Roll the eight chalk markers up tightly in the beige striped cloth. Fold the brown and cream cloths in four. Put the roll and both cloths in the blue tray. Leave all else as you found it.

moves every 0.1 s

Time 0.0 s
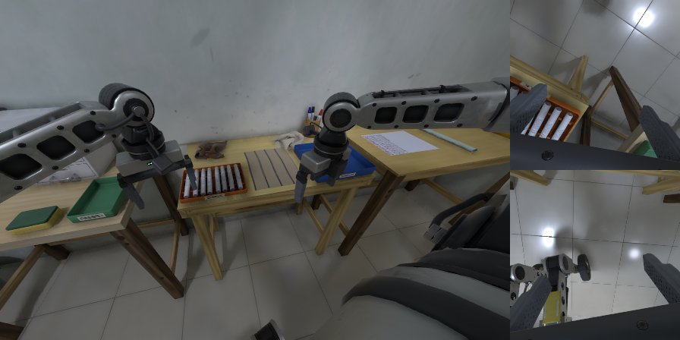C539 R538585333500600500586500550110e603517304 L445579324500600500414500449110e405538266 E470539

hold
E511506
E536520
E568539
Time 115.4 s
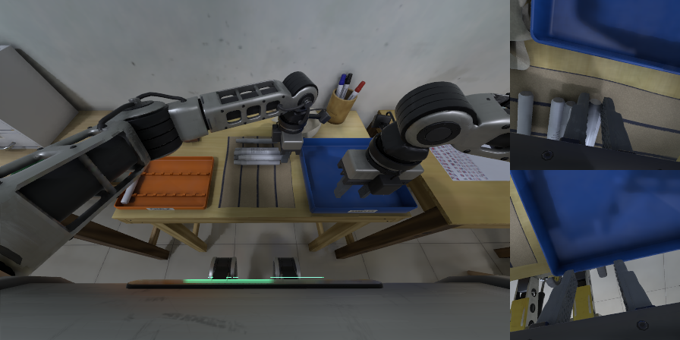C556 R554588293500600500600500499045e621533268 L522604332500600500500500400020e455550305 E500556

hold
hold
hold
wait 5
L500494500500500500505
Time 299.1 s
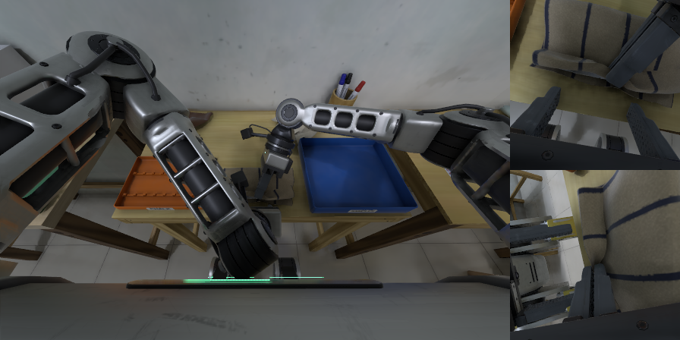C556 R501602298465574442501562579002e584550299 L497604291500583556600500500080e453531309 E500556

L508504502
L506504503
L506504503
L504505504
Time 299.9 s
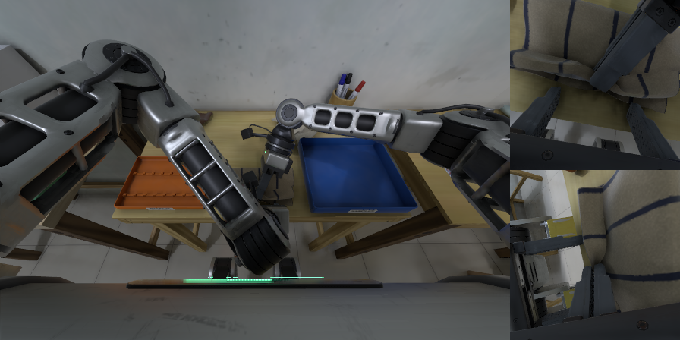C556 R501602298465574442501562579002e584550299 L502607293500582557600500500080e455532308 E500556

hold
hold
R500498500497500500500 L500500501
R500495499495499500500
R500494499494499499500 L500501502
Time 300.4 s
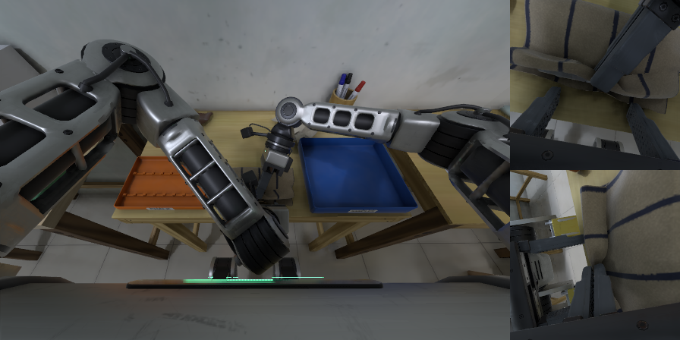C556 R501601298466571439500565576002e584551299 L502607294500582557600500500080e455532308 E500556

R500493500494499499500 L500501502
R500492500494499499500 L500500502
R500491500494499500500 L500500502
R500490500495499499500 L500500502
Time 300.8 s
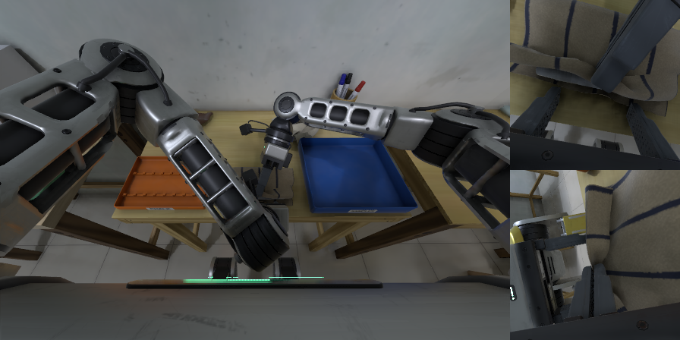C556 R501598298467567433500571571002e581551300 L502607294500582557600500500080e454532309 E500556

R500489501496498498500
R500488502497498497500 L500500501
R500488503498498497500 L500500501e502496500
R500490503501497497500 L500500501
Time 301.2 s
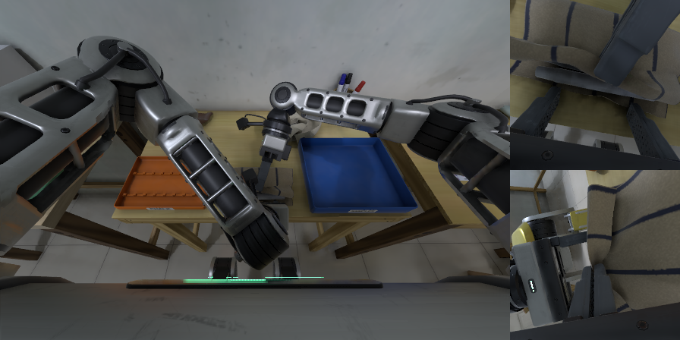C556 R501593299472565429501574567002e579549302 L502607295500582557600500500080e454531309 E500556

R500491504504496497500 L500500501499500500500
R500491505506495496500
R500491507506496495500 L500500501499500500500
R500489508509496495500 L500500501497500500500
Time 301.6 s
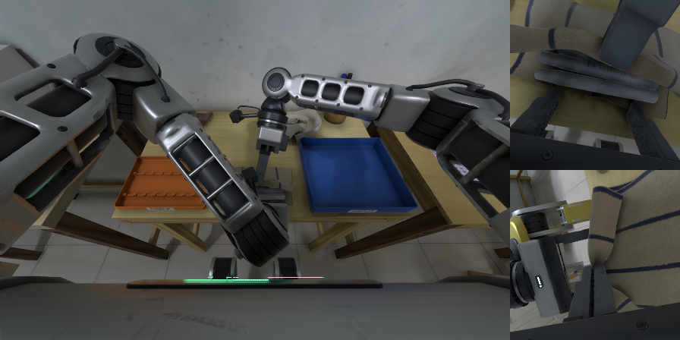C556 R501589302481572434501568574002e576544304 L502607295500583555600500500080e454531309 E500556

R500486509511496495500 L500500501496500500500
R500485510513495494500 L500500500496500500500
R500485511513496494500e492476506 L500500500495500500500
R500487513513497495500e492478505 L500500501494500500500
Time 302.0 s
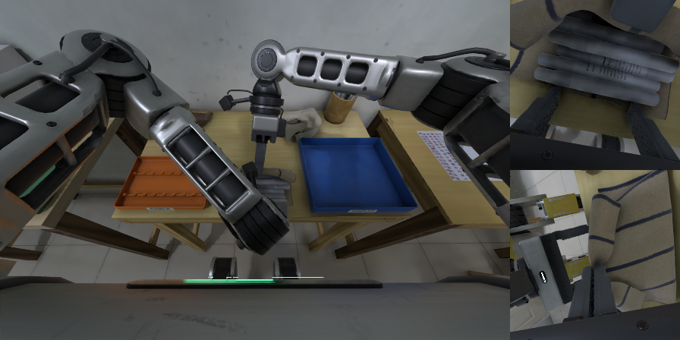C556 R501582306491585448501552585002e573535307 L502607296500587549600500500080e451530309 E500556

R500489514513497495500e494481503 L500501501493500500500
R500491516514497495500e493480503 L500501500493500500500
R500493516513497495500e494482502 L500501500494500500500
R500496510508498497500e496490501 L500500500496500500500
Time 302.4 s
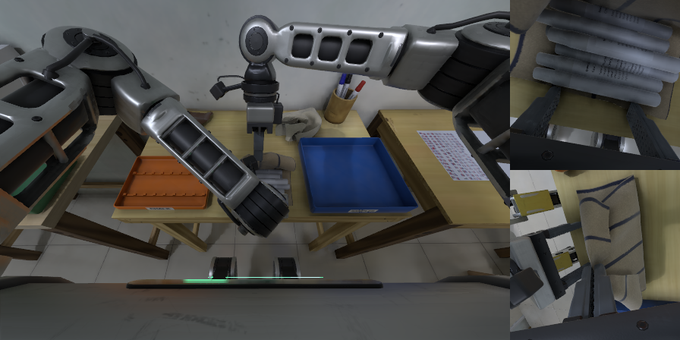C556 R501579312499594465500535594002e570527308 L502607296500591541600500500080e447529309 E500556

R500498504e499497500
hold
hold
hold
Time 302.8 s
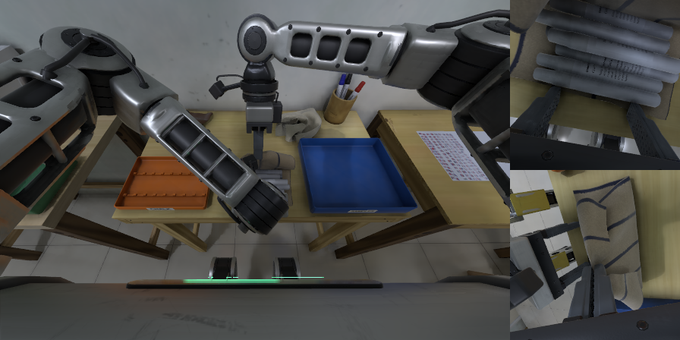C556 R501579313500594465500535594002e570526308 L502608296500591540600500500080e446529309 E500556

hold
hold
hold
hold
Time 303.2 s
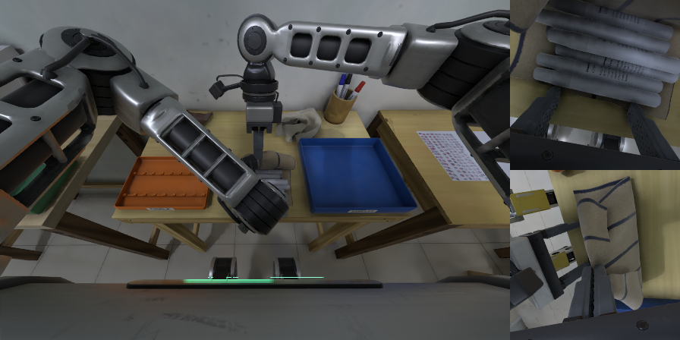C556 R501579313500594465500535594002e570526308 L502608296500591540600500500080e446529309 E500556

hold
hold
hold
hold
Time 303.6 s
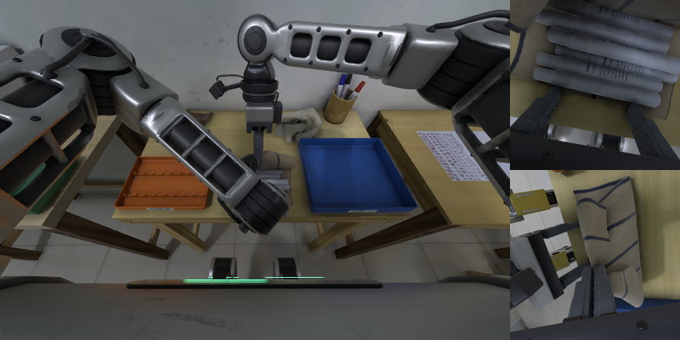C556 R501579313500594465500535594002e570526308 L502608296500591540600500500080e446529309 E500556

hold
hold
hold
hold
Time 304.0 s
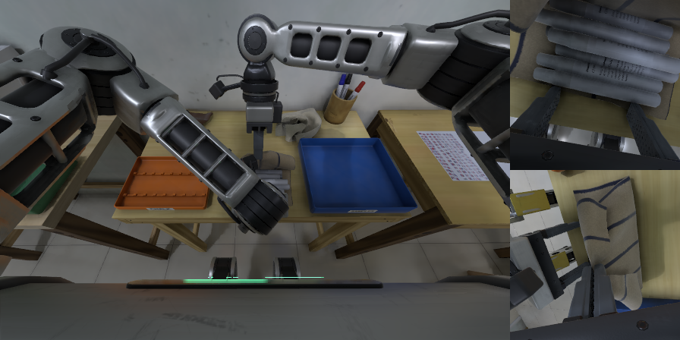C556 R501579313500594465500535594002e570526308 L502608296500591540600500500080e446529309 E500556

hold
R500501502 L500500502
R500501503 L500500504499500500500
R500502504499500500500 L500500506
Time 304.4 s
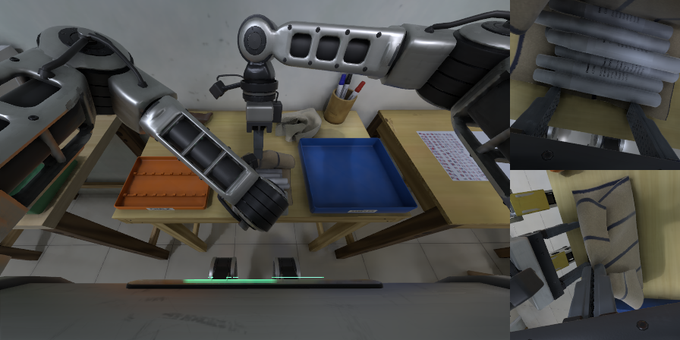C556 R501579314500594465500535594002e569527308 L502608297500592540600500500080e445529309 E500556

R500502505 L500500506499500500500
R500503506498500500500 L500500507
R500504507498500500500 L500500507
R500505508497500500500 L500500508
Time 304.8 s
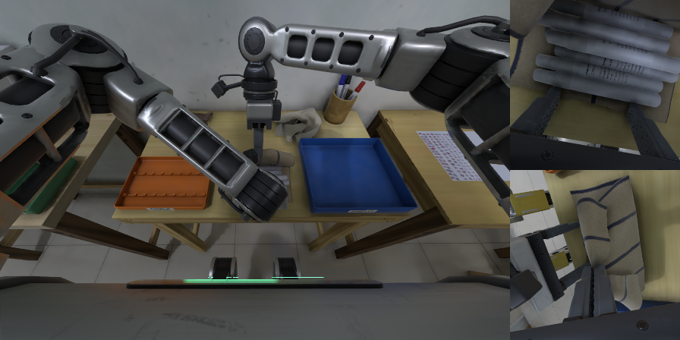C556 R501581316500593462500538593002e568528308 L502608299500592539600500500080e444528309 E500556

R500506509497500500500 L500500508
R500507511497500500500 L500500508
R500508511498500500500 L500500508
R500509512498500500500 L500500509
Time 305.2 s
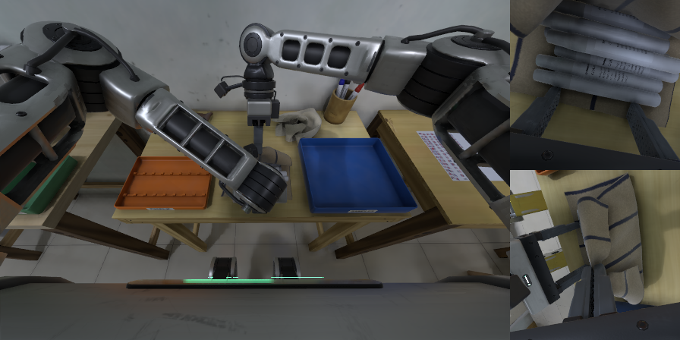C556 R501584321500591458500542591002e565530309 L502608303500592539600500500080e442528309 E500556

R500510513498500500500 L500500510
R500511514497500500500 L500500510
R500510514 L500500509
R500506509499500500500 L500500506
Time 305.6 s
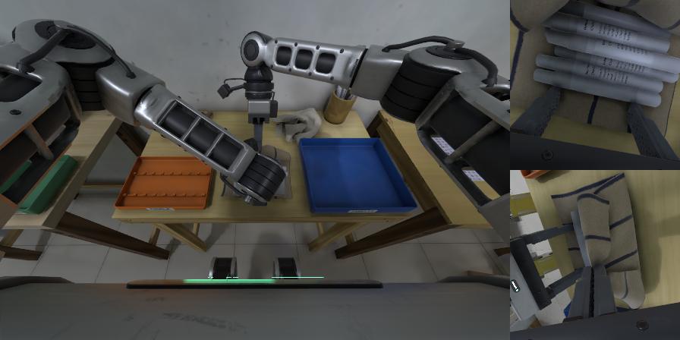C556 R501588326499589455500545589002e560533309 L502608307500592539600500500080e441527309 E500556

hold
R500501500
hold
hold
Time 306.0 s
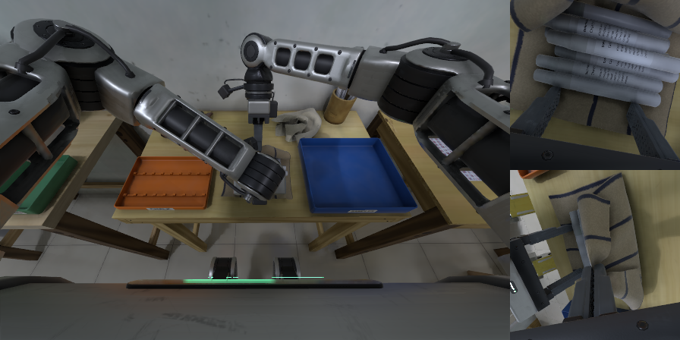C556 R501588327500589455500545589002e559533309 L502608307500592539600500500080e440527309 E500556

hold
hold
hold
hold
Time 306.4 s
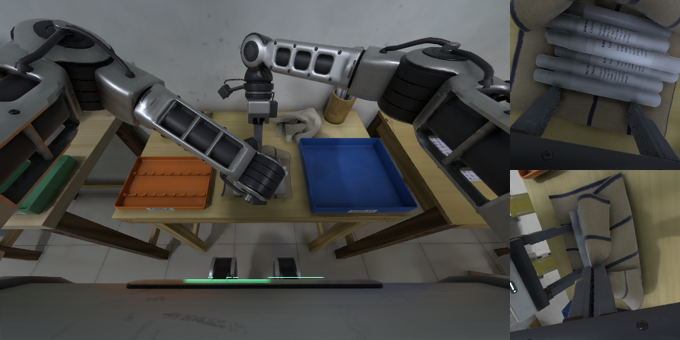C556 R501588327500589455500545589002e559533309 L502608307500592539600500500080e440527309 E500556

hold
L500501500
L500502500
L500503499
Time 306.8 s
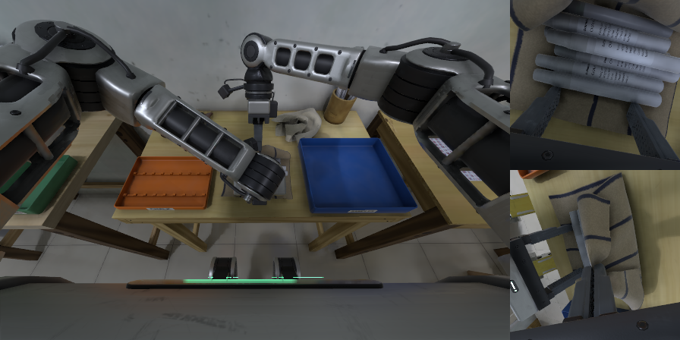C556 R501588327500589455500545589002e559533309 L502608307500592539600500500080e440527309 E500556

hold
R500499500
R500499500499500500500
R500498499
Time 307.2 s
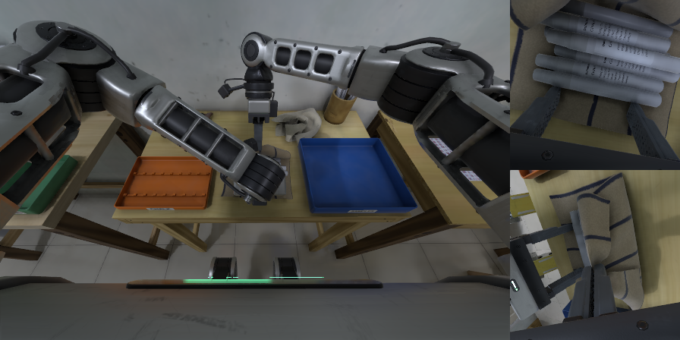C556 R501588327500589455500545589002e559533309 L502608307500592539600500500080e441528310 E500556

R500497497
R500497497
R500497497499500500500
R500498496
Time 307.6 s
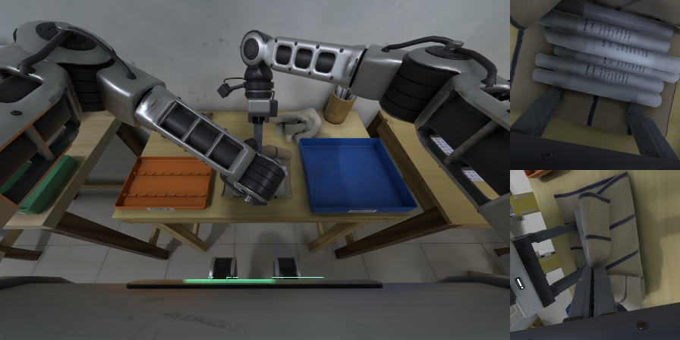C556 R501587326500589454500546589002e560533309 L502608307500592539600500500080e441528309 E500556

R500498495
R500499495 L500502499
R500500495 L500502497
R500500494499500500500 L500502495
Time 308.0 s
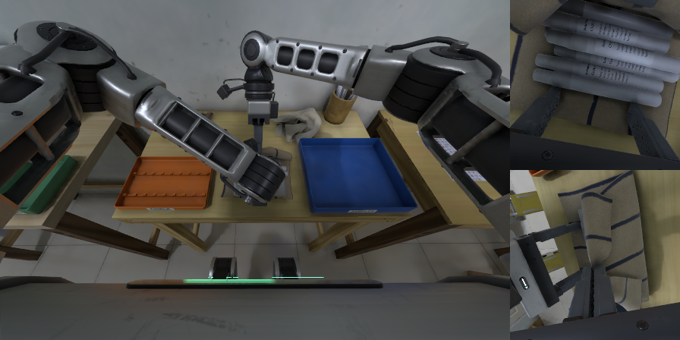C556 R501587323500589453500547589002e561533309 L502608307500592540600500500080e441528309 E500556

R500500492 L500502493
R500500491 L500502490
R500500491 L500502488e506501500
R500500490e506497500 L500502488e505500499
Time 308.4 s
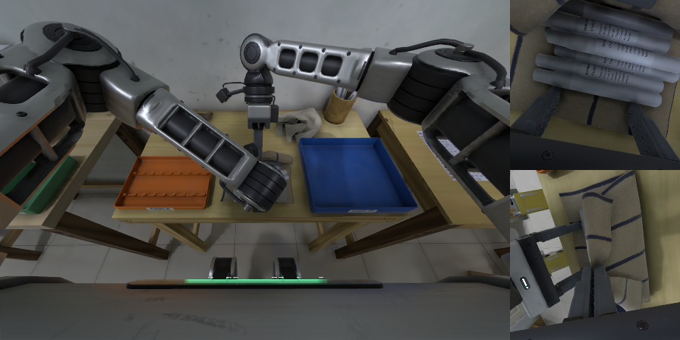C556 R501586319500588453500547588002e563533309 L502608303500592540600500500080e442528310 E500556

R500500489 L499502487e505502500
R500500488 L499502485e506502500
R500500488 L500502485e506504500
R500500493 L500502491
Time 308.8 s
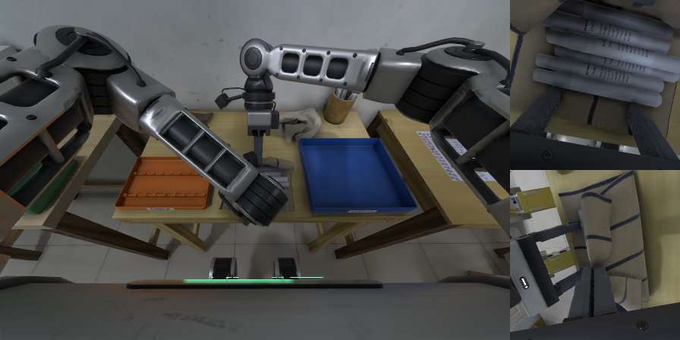C556 R501587315500588453500547588002e566533308 L502608298500592540600500500080e445529310 E500556

L500502496
hold
hold
hold
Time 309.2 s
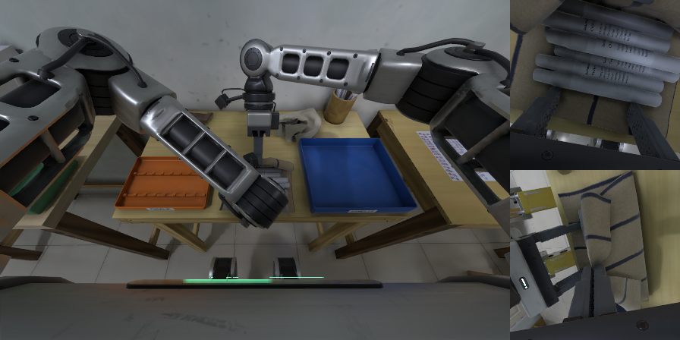C556 R501587314500588453500547588002e566533308 L502608297500592540600500500080e445529309 E500556

hold
hold
R500498498499500500500
R500497497498500500500
R500497496497500500500
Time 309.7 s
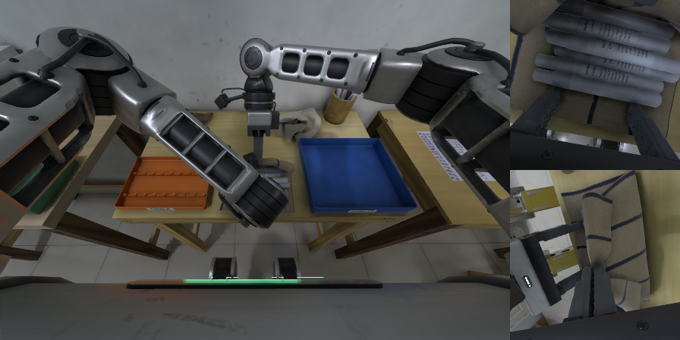C556 R501586314500587451500549587002e566533308 L502608297500592540600500500080e445529309 E500556

R500497496496500500500
R500497495497500500500
R500497495497500500500
R500497496497500500500
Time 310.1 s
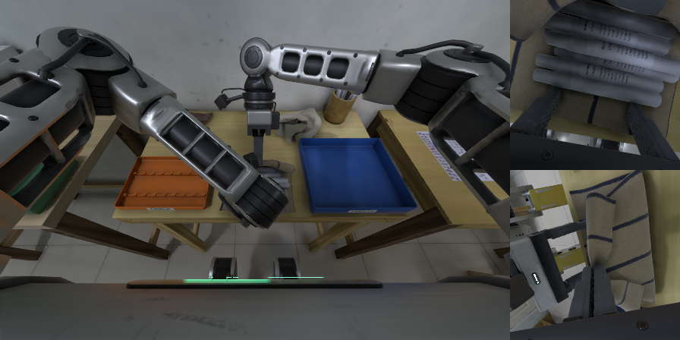C556 R501585312500585448500552585002e566533308 L502608297500592540600500500080e445529309 E500556

R500497496496500500500
R500497496497500500500
R500497495497500500500
R500496495497500500500
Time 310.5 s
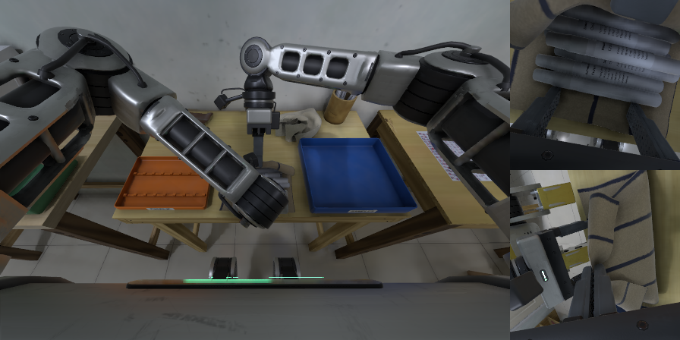C556 R501583310500583444500556583002e566534308 L502608297500592540600500500080e445529309 E500556

R500497496497500500500
R500498498
hold
R500500500499500500500
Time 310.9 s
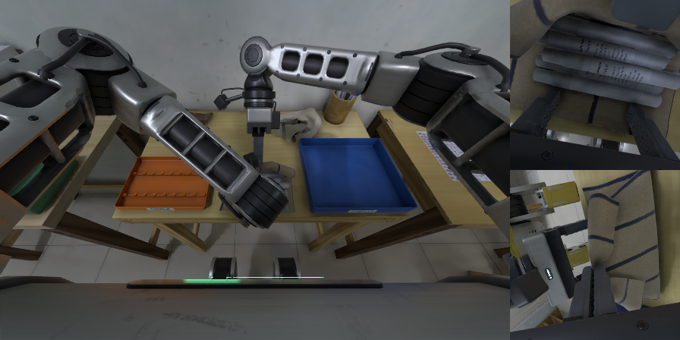C556 R501583309500581442500558581002e566534308 L502608297500592540600500500080e445529309 E500556

hold
hold
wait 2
R500500504502500500500 L499501499
R500500509504500500500 L499500500
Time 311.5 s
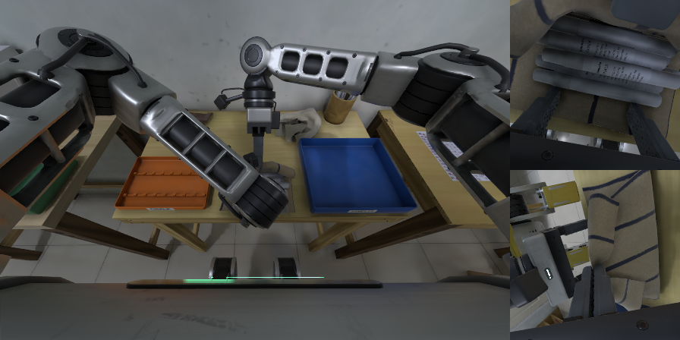C556 R501583309500581442500558581002e565534308 L502608297500592539600500500080e445529309 E500556

R500500511505500500500
R500501511505500500500 L500499501
R500502510 L500499501
R500503510 L500499503
